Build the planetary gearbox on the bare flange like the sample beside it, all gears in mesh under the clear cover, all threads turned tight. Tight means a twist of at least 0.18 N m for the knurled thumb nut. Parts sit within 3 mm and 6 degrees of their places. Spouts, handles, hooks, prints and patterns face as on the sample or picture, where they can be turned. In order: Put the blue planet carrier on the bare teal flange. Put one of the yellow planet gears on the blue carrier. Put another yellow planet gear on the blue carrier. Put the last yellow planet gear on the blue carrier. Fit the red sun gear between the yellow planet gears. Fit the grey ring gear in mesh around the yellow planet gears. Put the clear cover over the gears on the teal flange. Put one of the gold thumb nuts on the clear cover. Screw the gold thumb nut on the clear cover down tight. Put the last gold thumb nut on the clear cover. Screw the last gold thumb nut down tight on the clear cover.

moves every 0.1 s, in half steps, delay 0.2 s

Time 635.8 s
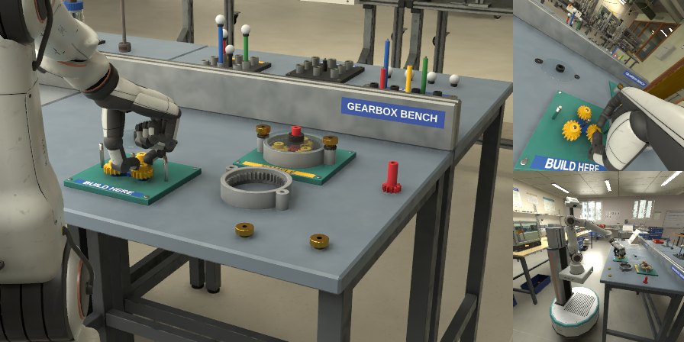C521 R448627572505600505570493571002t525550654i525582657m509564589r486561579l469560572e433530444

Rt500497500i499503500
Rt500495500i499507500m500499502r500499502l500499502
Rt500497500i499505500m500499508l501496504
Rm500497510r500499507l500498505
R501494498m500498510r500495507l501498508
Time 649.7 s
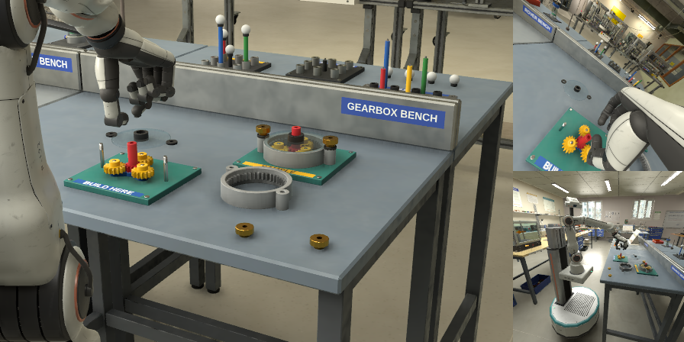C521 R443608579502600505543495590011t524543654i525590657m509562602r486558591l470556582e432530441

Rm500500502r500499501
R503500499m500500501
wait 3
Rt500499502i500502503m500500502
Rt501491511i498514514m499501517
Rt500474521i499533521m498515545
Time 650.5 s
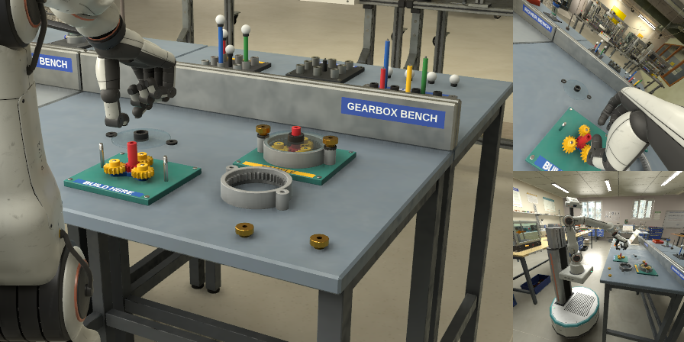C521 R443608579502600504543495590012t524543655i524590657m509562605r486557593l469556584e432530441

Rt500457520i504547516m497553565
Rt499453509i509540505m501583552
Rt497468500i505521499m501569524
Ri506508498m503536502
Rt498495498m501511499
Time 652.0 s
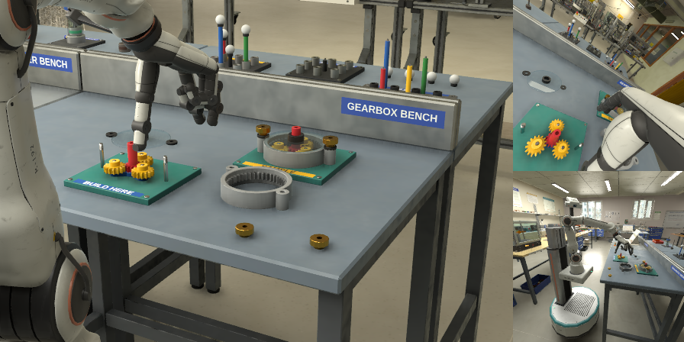C521 R465609572501600504566497575136t521484675i533642679m509649678r486557593l469556584e430530440

R596504469496536498500
R590508473496534498500
R579514477498530499500
R557520482499524497500
R536524488499518497500
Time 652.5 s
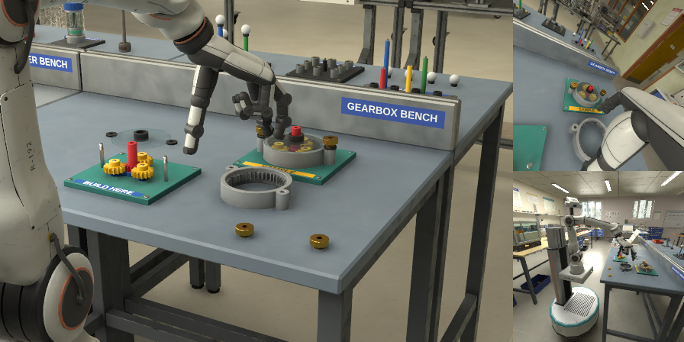C521 R491610564500600502587499550136t521484675i533642679m509649678r486557593l469556584e430530445

R518520495499510497500
R506508496499504497500
hold
hold
R500500500
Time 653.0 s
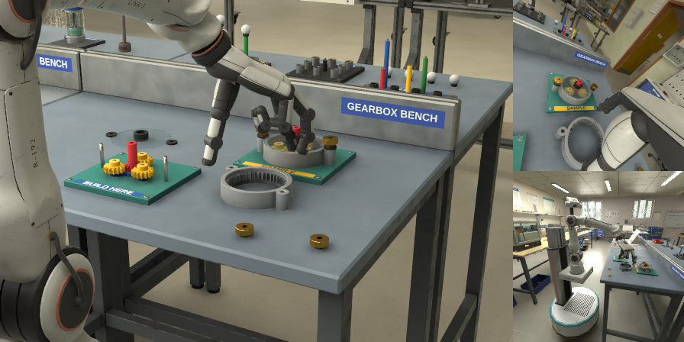C521 R498614562501600501592499540136t521484675i533642679m509649678r486557593l469556584e431530449

hold
hold
hold
R501516498
R500536500
R500548500497500501500
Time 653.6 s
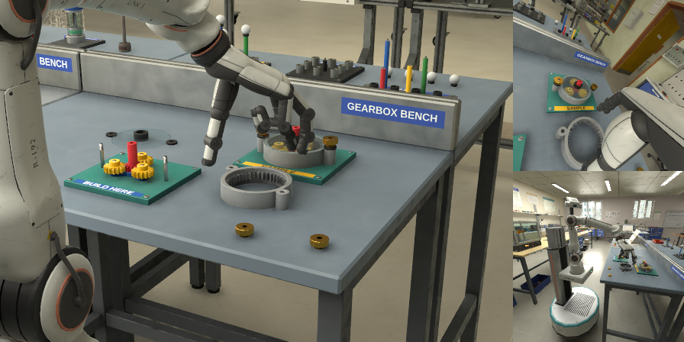C521 R498614562501600501592498540136t521484675i533642679m509649678r486557593l469556584e431530449

R498550499
R499542497
R501528498
R501516498
hold
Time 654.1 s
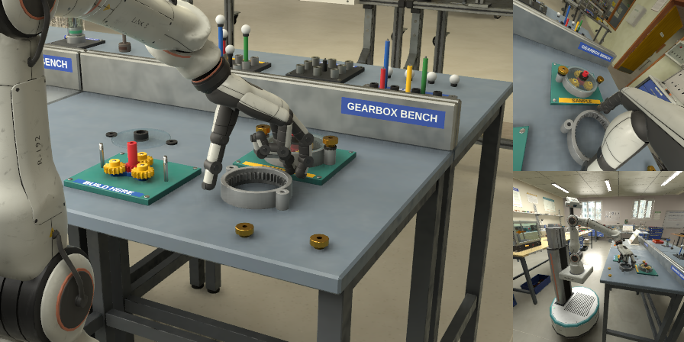C521 R497626562501600499592499540136t521484675i533642679m509649678r486557593l469556584e432530452

Ri501507498
Ri501508497
Ri500506498
Ri500502499
hold
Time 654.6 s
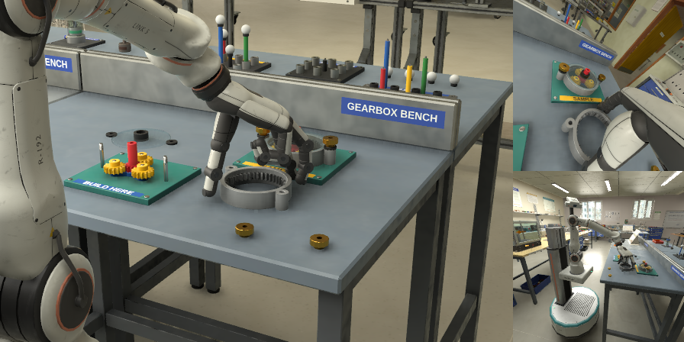C521 R497628562501600499592499540136t522484675i534647678m509649678r486557593l469556584e433530453

hold
hold
hold
Rt500506501i500502499m500499500
Rt500510501i500499499m500495500
Ri501499499
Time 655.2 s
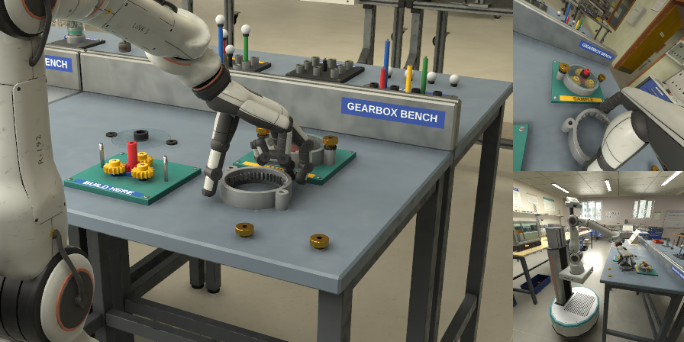C521 R497628562501600500592499540136t522484675i533643679m509649678r486557593l469556584e432530453

Rt500506500i501506498m500495500
Rt500501500m500495500
Rm500495500
Ri500506498m500495500
Rm500495500
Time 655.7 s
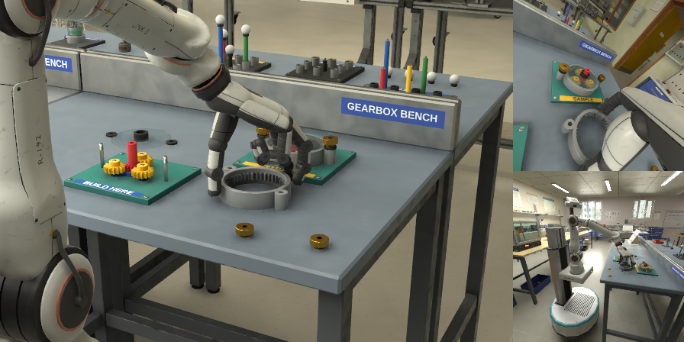C521 R497628562501600500592499540126t522494676i534641679m509641678r486557593l469556584e432530453

Rm500495500
Rm500495500
Rm500495500
Rt500509501i500502499m500498500
Rt500518502i500498500m500495500r500501496l501500497
Rt500526502i500495501m500491500r500500496l501501496
Rm500489500r500500496
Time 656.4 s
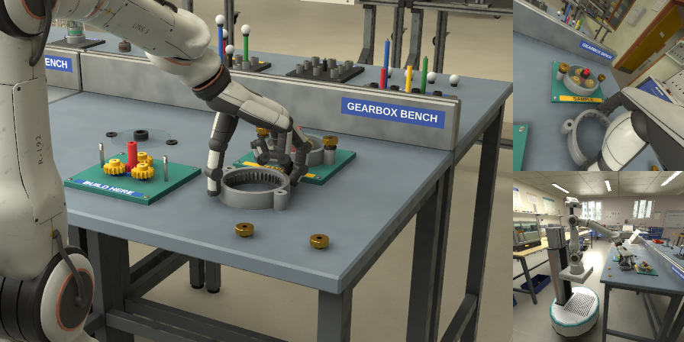C521 R497628562501600500592499540123t522494676i533641679m509634678r486557593l469556584e433530453

Ri500495501m500487500r500500496l501501496
Rr500501496
Rm500488500r500501496l501501497
Rt501524502r500501496l500501497
hold
